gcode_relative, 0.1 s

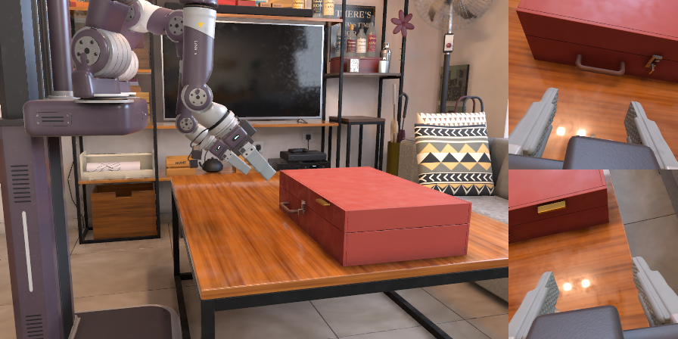R 413 -287 244, 67 1 -74, -1 -100 -1, 80. L 436 69 186, 78 -1 -63, -1 -100 0, 73. Base. Camera 178 -1238 423, 22 96 -18, 98 -22 0

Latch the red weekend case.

T2 G91 G1 X-4.2 Y9.5 Z8.4 A-0.1 B0.9 C0.1 S76.8
